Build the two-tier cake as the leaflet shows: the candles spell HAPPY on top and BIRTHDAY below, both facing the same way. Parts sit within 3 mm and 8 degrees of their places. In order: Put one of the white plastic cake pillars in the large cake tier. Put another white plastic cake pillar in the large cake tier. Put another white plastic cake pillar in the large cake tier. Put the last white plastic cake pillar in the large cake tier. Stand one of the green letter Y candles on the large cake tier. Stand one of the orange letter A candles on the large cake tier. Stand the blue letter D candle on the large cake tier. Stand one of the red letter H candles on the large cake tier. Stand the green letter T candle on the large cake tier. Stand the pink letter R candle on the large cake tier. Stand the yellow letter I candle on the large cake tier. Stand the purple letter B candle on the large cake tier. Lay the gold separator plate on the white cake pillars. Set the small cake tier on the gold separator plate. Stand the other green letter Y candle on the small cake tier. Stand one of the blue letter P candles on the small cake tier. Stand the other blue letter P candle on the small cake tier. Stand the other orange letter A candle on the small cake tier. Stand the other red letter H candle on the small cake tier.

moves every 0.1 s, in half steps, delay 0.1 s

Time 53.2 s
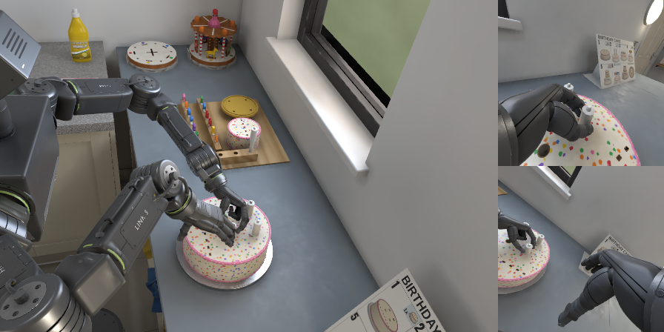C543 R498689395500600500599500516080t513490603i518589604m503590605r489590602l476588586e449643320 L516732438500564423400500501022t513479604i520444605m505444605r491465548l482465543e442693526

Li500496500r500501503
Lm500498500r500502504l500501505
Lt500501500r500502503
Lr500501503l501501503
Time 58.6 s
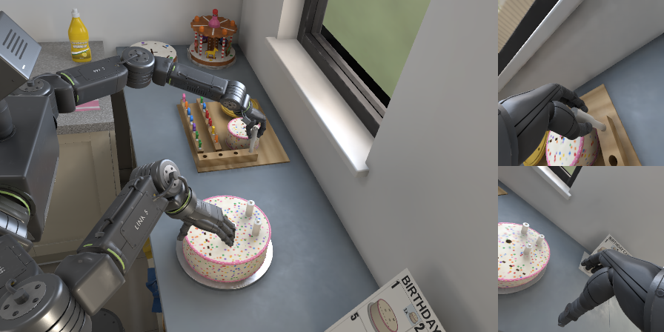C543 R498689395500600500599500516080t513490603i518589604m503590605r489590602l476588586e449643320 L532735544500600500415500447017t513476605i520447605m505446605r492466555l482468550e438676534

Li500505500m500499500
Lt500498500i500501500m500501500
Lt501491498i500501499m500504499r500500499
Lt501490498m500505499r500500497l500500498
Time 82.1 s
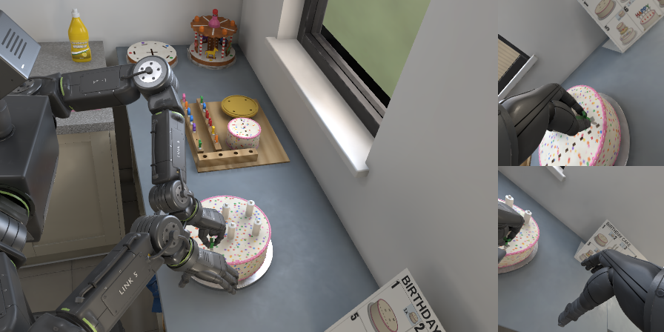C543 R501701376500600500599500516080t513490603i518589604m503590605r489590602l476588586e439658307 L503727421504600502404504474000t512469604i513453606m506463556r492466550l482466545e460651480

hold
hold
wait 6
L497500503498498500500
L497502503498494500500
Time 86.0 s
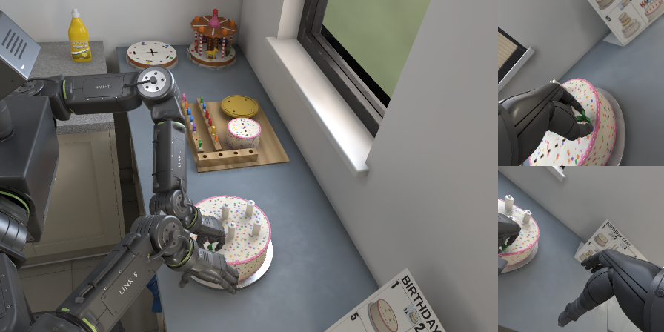C543 R501701376500600500599500516080t513490603i518589604m503590605r489590602l476588586e439658307 L503734421503600501405503469012t513477605i512444606m506462560r492467555l482468549e461657480

L488462550m500501501e483446534
L482470588e476444567
L477484620e472458596
L474498637m500500501e467474613
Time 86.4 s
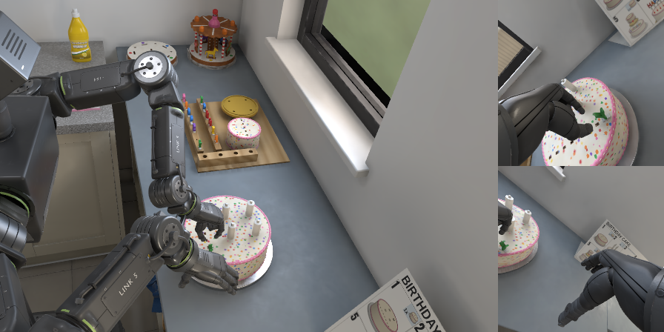C543 R501701376500600500599500516080t513490603i518589604m503590605r489590602l476588586e439658307 L501729432504600501405504470011t513477605i512444606m506463561r492467555l482468549e458649489

L472506643500500502500
L470508644
L472510643500502502500
L474510645
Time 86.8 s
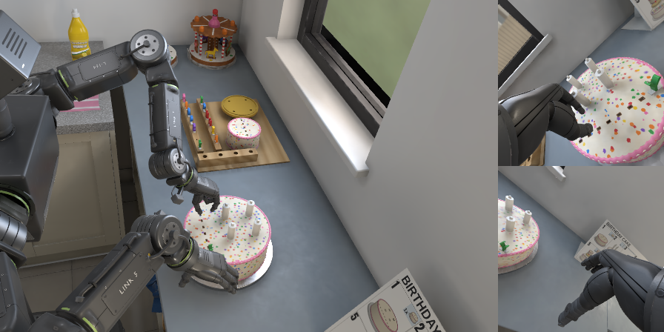C543 R501701376500600500599500516080t513490603i518589604m503590605r489590602l476588586e438658307 L497730456503600501405503470011t513477605i512444606m506463562r492467555l482468549e451647510

L478510646500500502500e420536634
L480510645500500502500e407564639
L487510646e399574628
L491512649e390570614
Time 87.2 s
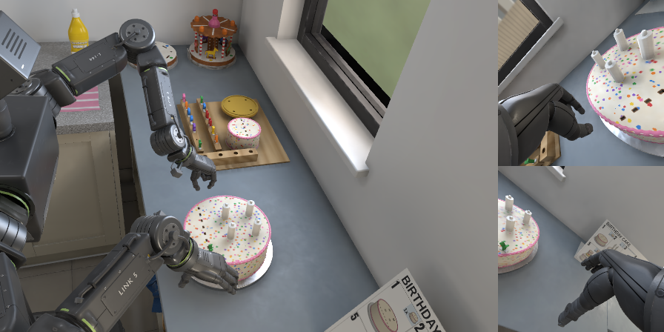C543 R501701376500600500599500516080t513490603i518589604m503590605r489590602l476588586e438658307 L494732479502600500404502471011t513477605i512444606m506463562r492467555l482468549e436655532

L496512650e387562594
L499510648500500500500e391554575
L503510647
L507508646500500502500
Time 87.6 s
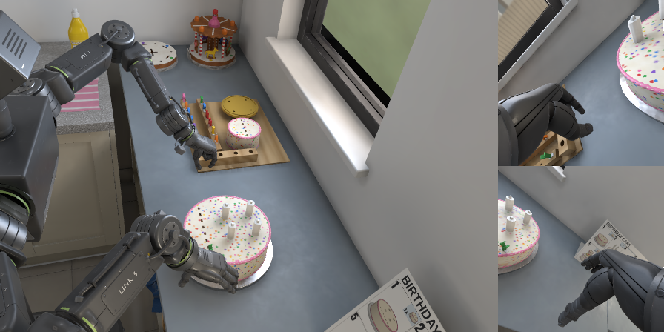C543 R501701376500600500599500516080t513490603i518589604m503590605r489590602l476588586e438658307 L494734504501600500404501471011t513477605i512444606m506463562r492467555l482468549e418664546

L511510647e427536532
L515510646e443530522
L517510646e458520515
L519508645e473510508
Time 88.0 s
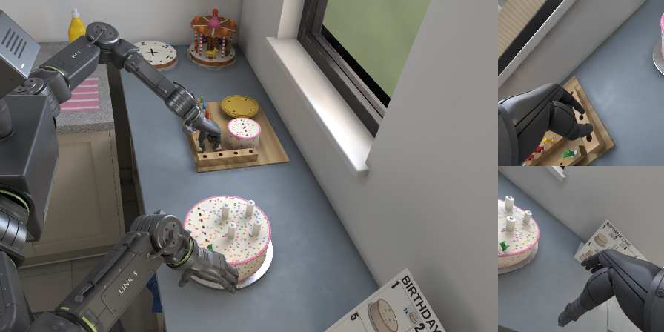C543 R501701376500600500599500516080t513490603i518589604m503590605r489590602l476588586e439658307 L497736528500600499404500471011t513477605i512444606m506463562r492467555l482468549e408669551

L519508643e486502503
Re500498502 L519510635
L515514609502500500500
L511520578
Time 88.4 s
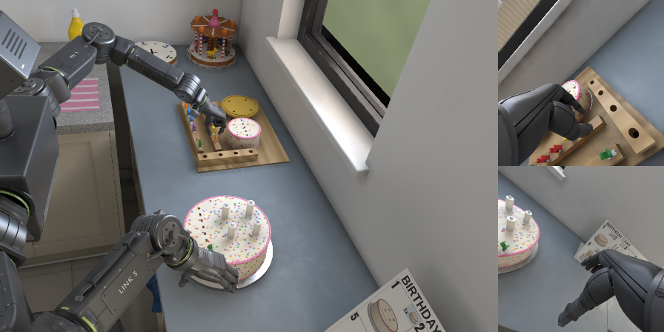C543 R501701376500600500599500515080t513490603i518589604m503590605r489590602l476588586e438658307 L500738550500600499404500471011t513477605i512444606m506463562r492467555l482468549e406670551

L505520542
L502514518
hold
L498502500
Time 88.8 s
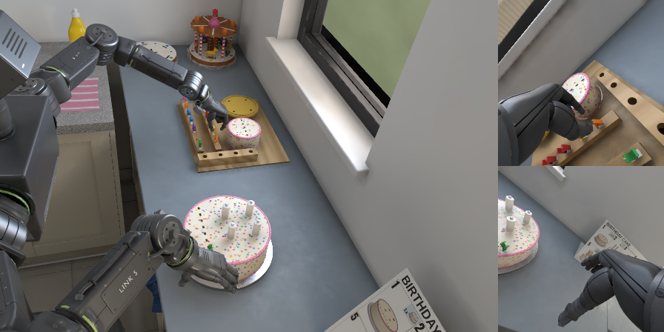C543 R501701376500600500599500516080t513490603i518589604m503590605r489590602l476588586e438657307 L501741556500600500404500471011t513477605i512444606m506463562r492467555l482468549e408670551

hold
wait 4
L499498494
hold
hold
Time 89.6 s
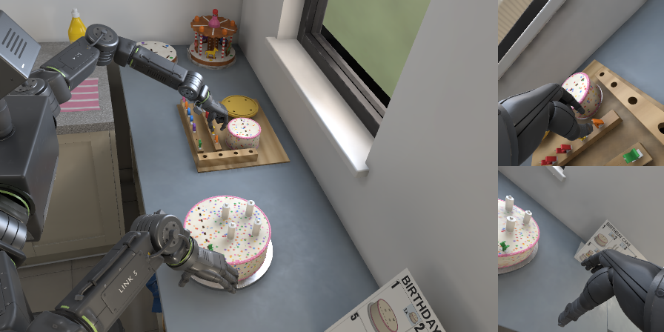C543 R501701376500600500599500516080t513490603i518589604m503590605r489590602l476588586e438657307 L501741556500600500404500471011t513477605i512444606m506463562r492467555l482468549e408670551

hold
hold
L498516498500502500500t500497500i501503500
L497534497t500495499i501506499l501499500
L497550497t500498500i500503500
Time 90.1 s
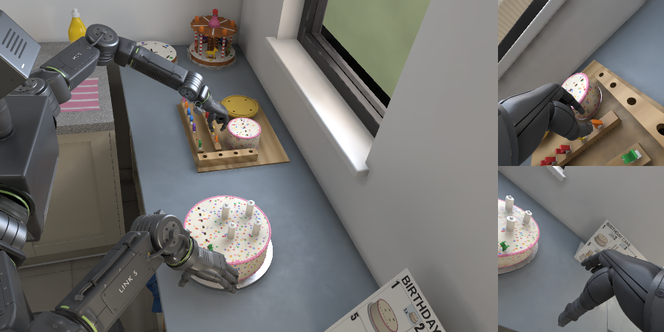C543 R501701376500600500599500516080t513490603i518589604m503590605r489590602l476588586e438657307 L501742555500600500404500471010t513476605i513445606m506463562r492467555l482468549e409671551

Re502500502 L500552498t500496499i500505499e515528495
L498542498t500499500i500502500l500500501e509526496
L498526498t500496500i501505500
L498512498
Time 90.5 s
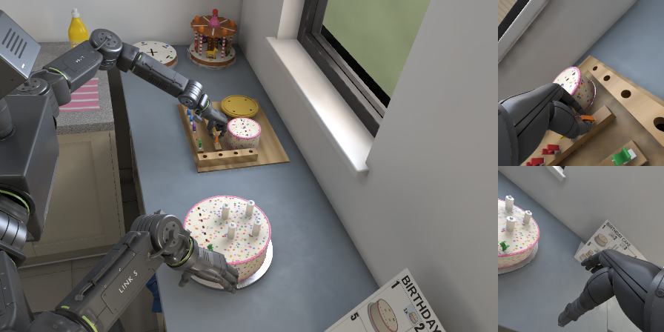C543 R501701376500600500599500516080t513490603i518589604m503590605r489590602l476588586e438657307 L501750555500600500404500472004t513473604i513450605m506463562r492467555l482467550e410675550

L498504498t500497500i501505500
Lt500496500i500504500
Lt500499500i500503499
Lt500495498i501507497m500500498r500499499l500500498
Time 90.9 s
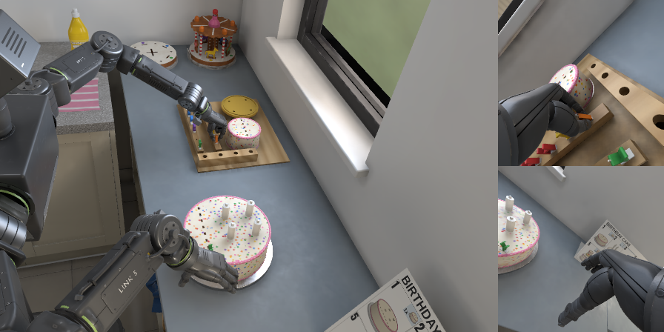C543 R501701376500600500599500516080t513490603i518589604m503590605r489590602l476588586e438657307 L501751555500600500404500472000t513470605i513453606m506463562r492467555l482467550e411675550

Lm500500497r500500498
Lt500492498i501507498r500500497
Lt501492498m500500497l500500498
Lm500500497r500500498
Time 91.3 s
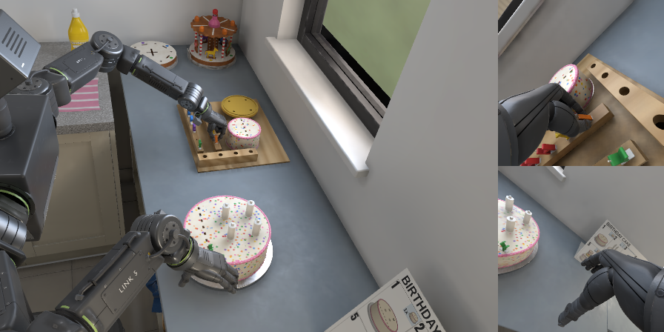C543 R501701376500600500599500516080t513490603i518589604m503590605r489590602l476588586e438657307 L501751555500600500404500472000t513470604i514453606m506463559r492466553l482467548e411675550

Lt501494498r500500498l501500498
hold
hold
L498482498
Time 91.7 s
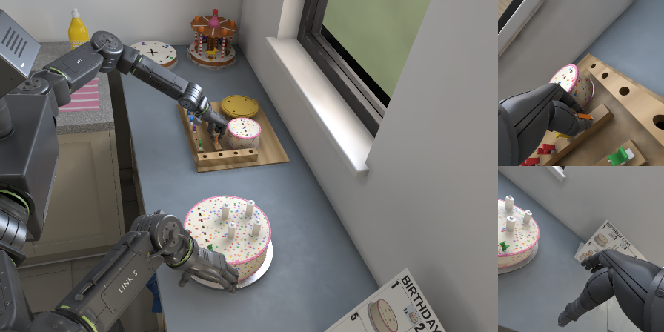C543 R501701376500600500599500516080t513490603i518589604m503590605r489590602l476588586e438657307 L501751555500600500404500472000t513470604i513453606m506463557r492466551l483467546e411675550

L498462498m500500499r499499499l500499499
L498436498
L496416499
L498394498
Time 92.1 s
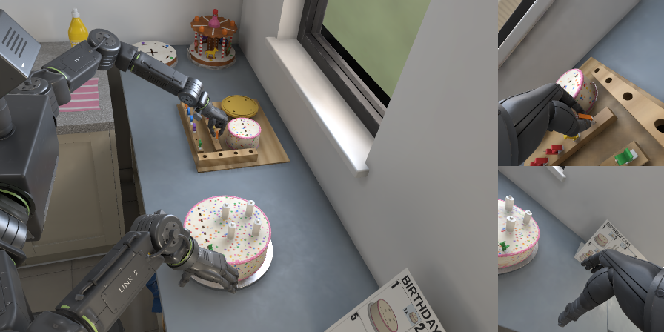C543 R501701376500600500599500516080t513490603i518589604m503590605r489590602l476588586e438657307 L501743555500600500404500472000t513470604i513454606m506463556r491466550l482466545e408673551

L498376498498500500500
L498366492
L498364480e488466501
L498374451500502500500e496466499
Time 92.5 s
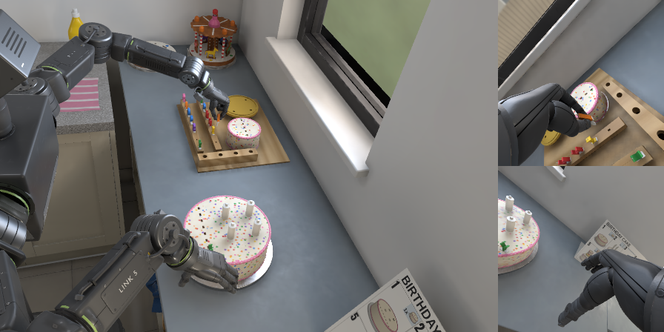C543 R501701376500600500599500516080t513490603i518589604m503590605r489590602l476588586e438657307 L501722554500600500404500472000t513470604i513454606m506463556r491466550l482466545e404668552

L498392425e503464495
L498424396
L498452376
L497476364
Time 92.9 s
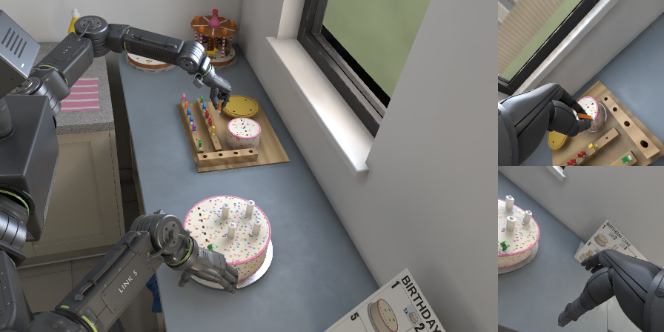C543 R501701376500600500599500516080t513490603i518589604m503590605r489590602l476588586e438657307 L501708539500600500404500472000t513470604i513454606m506463556r491466550l482466545e405664551

L498488359500502498500
L498494357
L498496357500502498500e558472475
L498498357e569468467
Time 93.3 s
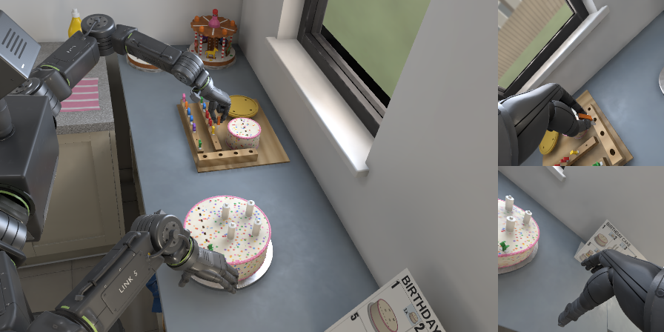C543 R501701376500600500599500516080t513490603i518589604m503590605r489590602l476588586e438657307 L501707516501600500404501473000t513470604i513454606m506463556r491466550l482466545e412660548

L498496357e575466459
L496498358e578470454
L496496358500502498500e584468443
L498496357e585450428
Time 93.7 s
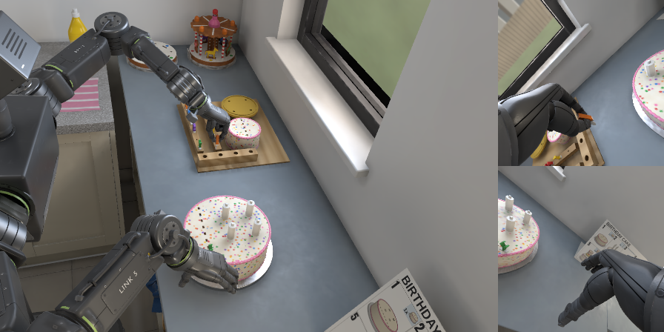C543 R501701376500600500599500515080t513490603i518589604m503590605r489590602l476588586e438657307 L501706493502600501404502473000t513470604i513454606m506463556r491466550l482466545e425655541

L498496357500502498500e581430413
L496496360e579432401
L496496360e574432390
L496496360500502498500e569442383
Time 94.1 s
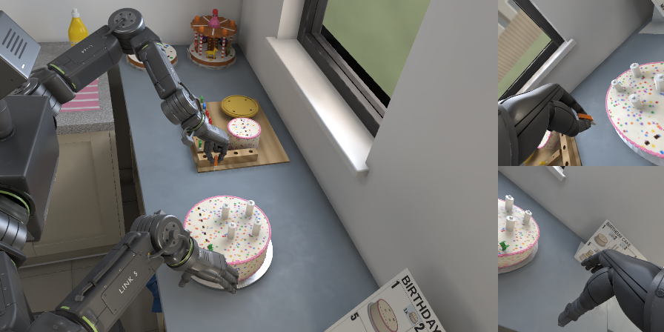C543 R501701376500600500599500515080t513490603i518589604m503590605r489590602l476588586e438658307 L501706469502600501404502474000t513470604i513454606m506463556r491466550l482466545e438644526

L496498360e560442372
L496498360e556460371
L497504362e549468367
L498522367500500498500e548492371
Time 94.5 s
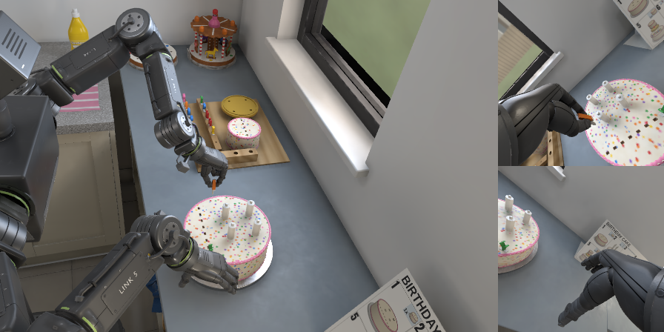C543 R501701376500600500599500515080t513490603i518589604m503590605r489590602l476588586e438657307 L501706446503600501403503474000t513470604i513454606m506463556r491466550l482466545e447636505

L498546378e548514379
L496578405500502498500e546540402
L496598435e543556425
L497598466e535558452
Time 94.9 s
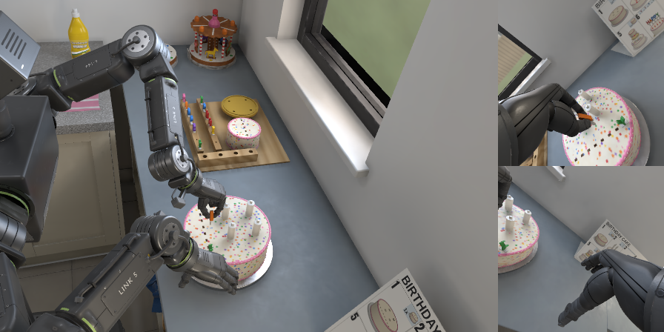C543 R501701376500600500599500515080t513490603i518589604m503590605r489590602l476588586e439657307 L501716428504600502403504475000t513470604i513454606m506463556r491466550l482466545e455640487

L497580486
L495554497
L496530501
hold
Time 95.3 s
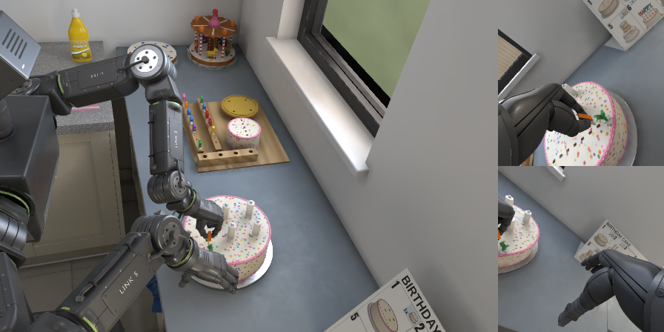C543 R501701376500600500599500516080t513490603i518589604m503590605r489590602l476588586e438657307 L501727426504600501403504475000t513470604i513454606m506463556r491466550l482466545e458646483

hold
hold
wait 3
L497498505
hold
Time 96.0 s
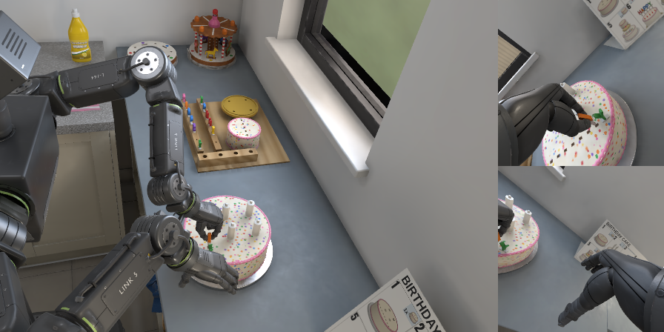C543 R501701376500600500599500516080t513490603i518589604m503590605r489590602l476588586e438657307 L501728426504600501403504475000t513470604i513454606m506463556r491466550l482466545e458647484

hold
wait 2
L498500502500496498500
L498502502502494498500
L498506502502492498500
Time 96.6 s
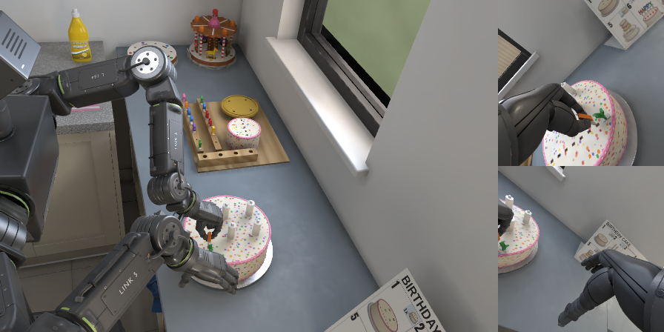C543 R501701376500600500599500516080t513490603i518589604m503590605r489590602l476588586e438657307 L501728427504600501403504474000t513470604i513454606m506463556r491466550l482466545e458647483

L498510500502494498500
L496514501
L497514503
L497510503
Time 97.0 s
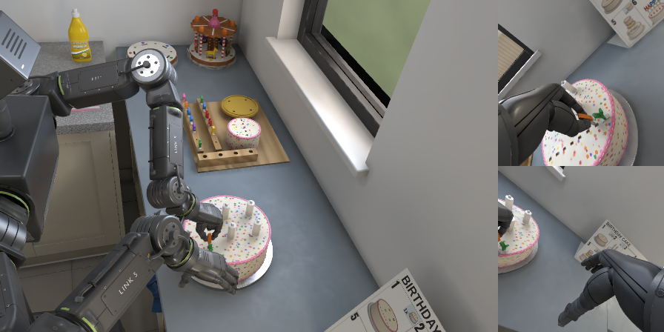C543 R501701376500600500599500516080t513490603i518589604m503590605r489590602l476588586e438657307 L501730427505600502404506471000t513470604i513454606m506463556r491466550l482466545e459648482

hold
hold
hold
L498506500
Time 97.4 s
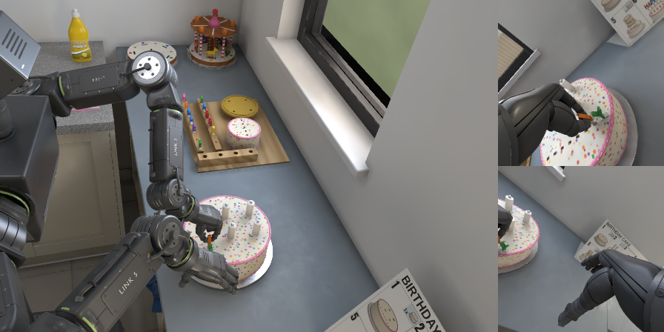C543 R501701376500600500599500516080t513490603i518589604m503590605r489590602l476588586e438657307 L501731427505600502404506471000t513470604i513454606m506463556r491466550l482466545e459649482

L498514500
L498520500
L497520503t501495499i501506498
L497516503t500498500i500502500
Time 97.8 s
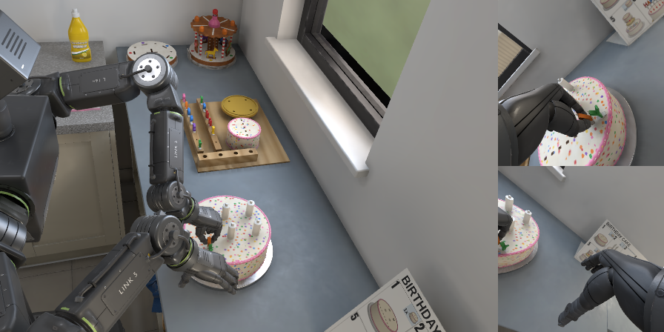C543 R501701376500600500599500516080t513490603i518589604m503590605r489590602l476588586e438657307 L501733427505600502404506471000t513470604i513454606m506463556r491466550l482466545e460651481

L497512503t500501500i500499500
Lt500501500i500499500
Lt500502499i500498499
Lt500503500i500497500
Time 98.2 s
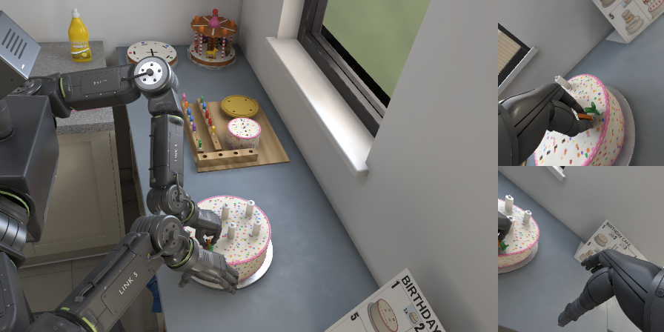C543 R501701376500600500599500516080t513490603i518589604m503590605r489590602l476588586e438657307 L501735427505600502404506471001t513471605i513452606m506463556r491466550l482466545e460652481

Lt500506500i499492500m500500501r500500501l500500501
Lm500500502r500500502
Lt500503500
Lm500500502r500500502l500500501
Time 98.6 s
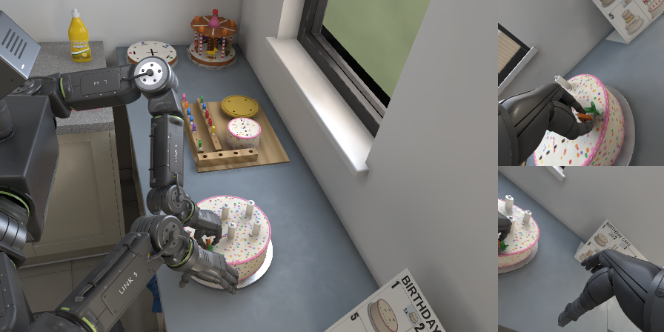C543 R501701376500600500599500516080t513490603i518589604m503590605r489590602l476588586e438657307 L501735427505600502404506471010t512477604i513445606m506463557r492466551l482466546e460652481

Ll500500501
Lm499500502r500500502l500500501
Ll500500501
L498490502m500500502r500500502l500500501
L497474507m500500502r500500502l500500501e493480504
L494462528l500500501e487468525
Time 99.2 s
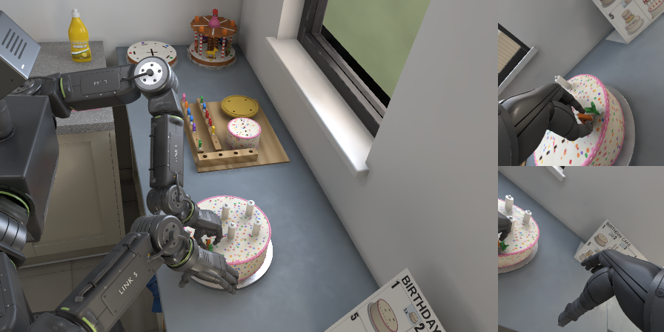C543 R501701376500600500599500516080t513490603i518589604m503590605r489590602l476588586e438657307 L501735427505600502404506471011t513477604i513444606m505463560r492466554l482466548e460651482

L486458560e479462556
L481466594m500500501e473464584
L477478620498498502500e466470606
L473488633e459476613
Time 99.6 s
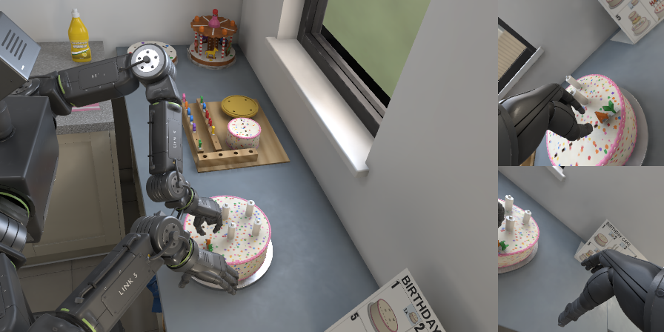C543 R501701376500600500599500516080t513490603i518589604m503590605r489590602l476588586e438658307 L500729437506600502404506471011t513477604i513444606m505463562r492466555l481466549e456645493

L472494637m500500501e451482615
L472496637500500502500e443500625
L472496637e433520635
L472496637e421540644
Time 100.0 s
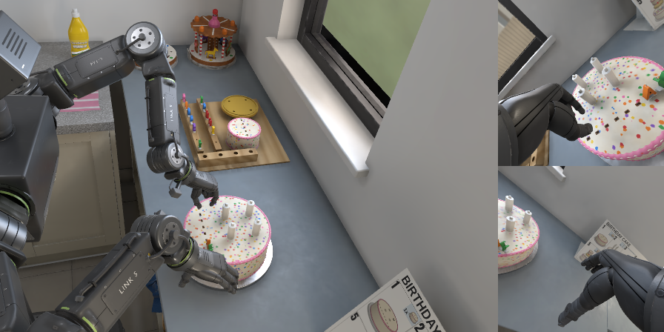C543 R501701376500600500599500516080t513490603i518589604m503590605r489590602l476588586e438658307 L496728459505600501404505471011t513477604i513444606m505463562r492466555l481466549e447644514

L473496639500500502500e408554641
L473496639e394568635
L473496641500500502500e381568622
L473496641e373570605
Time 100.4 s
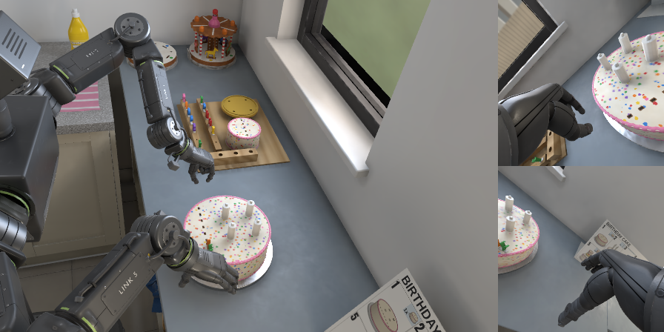C543 R501701376500600500599500516080t513490603i518589604m503590605r489590602l476588586e438657307 L492727482504600501404504471011t513477604i513444606m505463562r492466555l481466549e430653537

L475496638e371570587
L475496638e374568568
L473496639500500502500e376552551
L473498641
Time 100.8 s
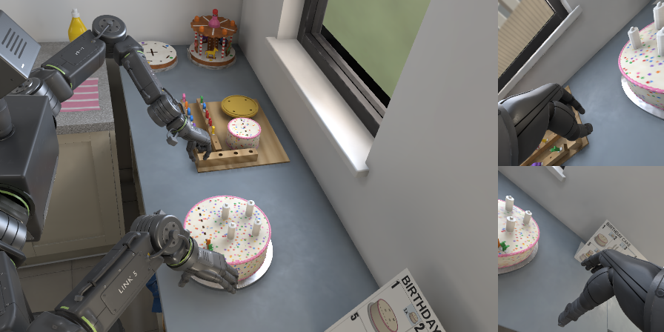C543 R501701376500600500599500516080t513490603i518589604m503590605r489590602l476588586e438657307 L488726504503600501404503471011t513477604i513444606m505463563r492466555l481466549e409664550

L473496639
L474496637
L474496637
L474494637500500502500
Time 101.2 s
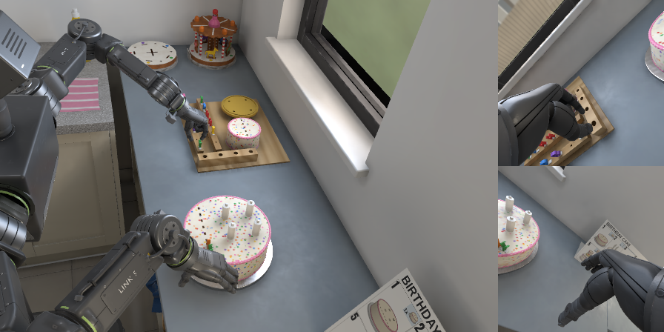C543 R501701376500600500599500516080t513490603i518589604m503590605r489590602l476588586e438658307 L484726527502600500404502472011t513477604i513444606m505463563r492466555l481466549e391671554

L475494638
L473494639
L472496637
L472496637
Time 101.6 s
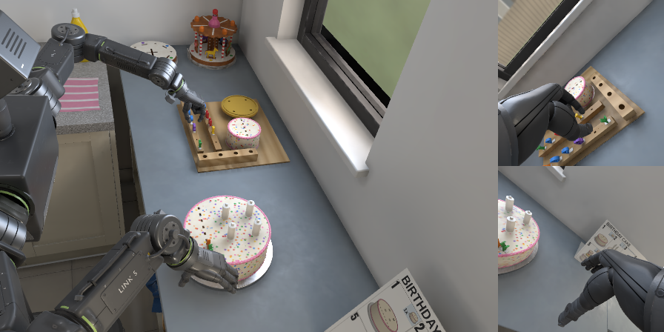C543 R501701376500600500599500516080t513490603i518589604m503590605r489590602l476588586e438658307 L480725550501600500404501472011t513477604i513444606m505463563r492466555l481466549e382674554

L474496637
L474498637500500502500
L474502635
L476522624
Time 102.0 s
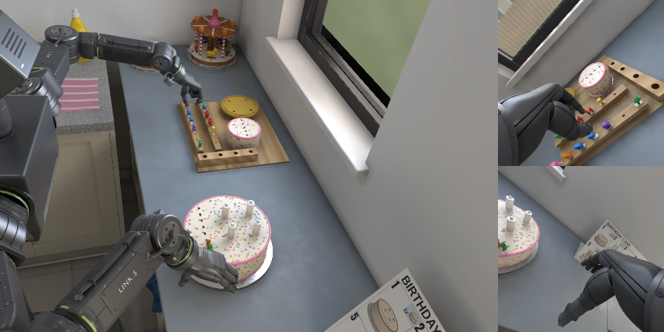C543 R501701376500600500599500516080t513490603i518589604m503590605r489590602l476588586e438658307 L476725573501600499404501472011t513477604i513444606m505463563r492466555l481466549e381675554

L480552605
L485570575
L491574545
L496558519
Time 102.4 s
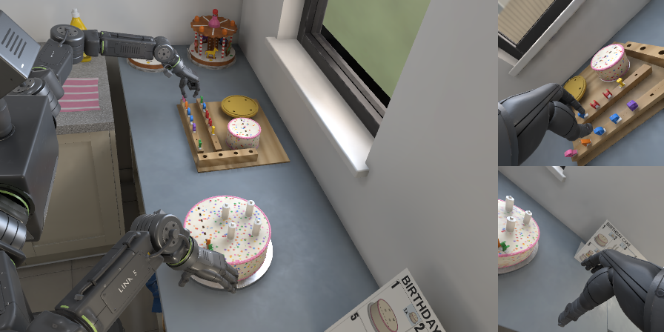C543 R501701376500600500599500516080t513490603i518589604m503590605r489590602l476588586e438658307 L473733590500600499404500472011t513477604i513444606m505463563r492466555l481466549e385675554

L497538507
L498518500
hold
hold
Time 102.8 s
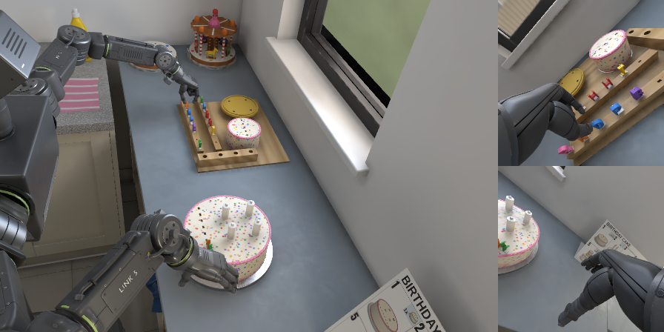C543 R501701376500600500599500516080t513490603i518589604m503590605r489590602l476588586e438658307 L473740592500600500404500472011t513477604i513444606m505463563r492466555l481466549e387675554

hold
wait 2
L499498494
L498498492
hold
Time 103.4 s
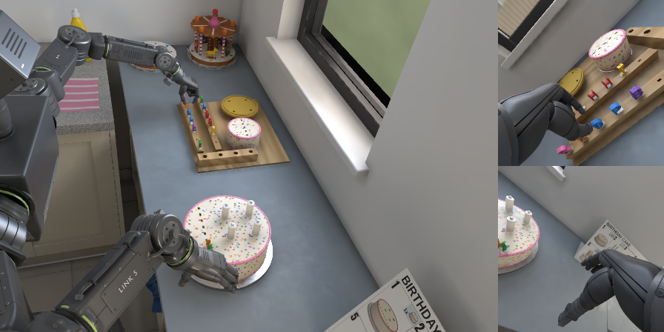C543 R501701376500600500599500516080t513490603i518589604m503590605r489590602l476588586e438658307 L473740591500600500404500472011t513477604i513444606m505463563r492466555l481466549e387675554

hold
hold
L500516498t500499500i500503499l501501501
L502532498500498502500t500497500i500506499
L500548498t500494499i501508498m500500497r500500498l501500499
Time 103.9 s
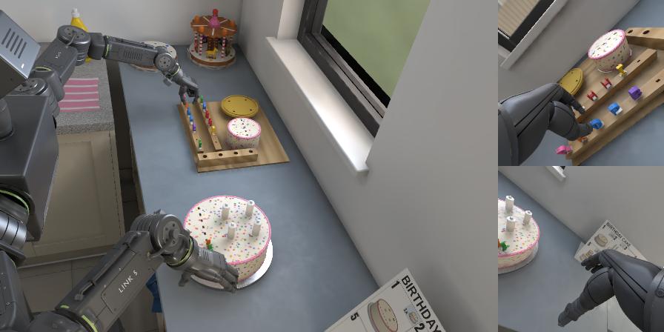C543 R501701376500600500599500516080t513490603i518589604m503590605r489590602l476588586e438658307 L473741591500600500404500472010t513477604i513445605m505463563r492466555l482467549e388675554

L500552498t500496500i500503500m499500500r500501500l500500501
L499542496t500496500i500503500m500500501
L498526498i500502501m500500502r500500501
L497512497t500497500i500504500
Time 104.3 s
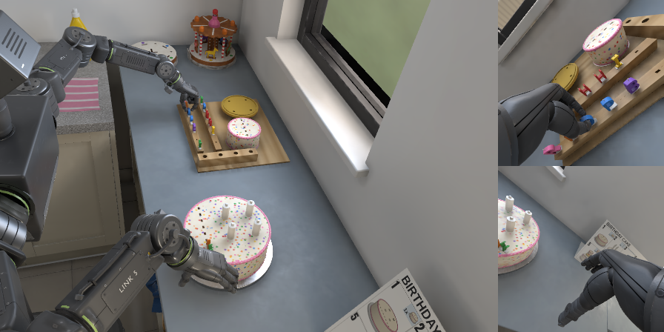C543 R501701376500600500599500516080t513490603i518589604m503590605r489590602l476588586e438658307 L474749591499600500404499471002t513472604i513450605m505463562r492467555l482467550e391676554

Lt500496500i501504500
Lt500498500i500502500
Lt501497499i501504499m500500499l501500499
Lt501495498i501506497m500500497r500500498l501500498
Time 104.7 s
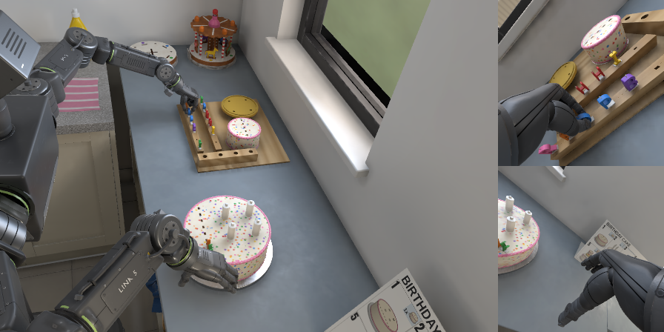C543 R501701376500600500599500516080t513490603i518589604m503590605r489590602l476588586e438658307 L474750591500600500404500471000t513470605i513452606m505463563r492466555l482467550e391676554

Lt501493498i501508497
Li501507498m500500497r500500497l500500498
Lm500500497l500500498
Lr500500498l500500498
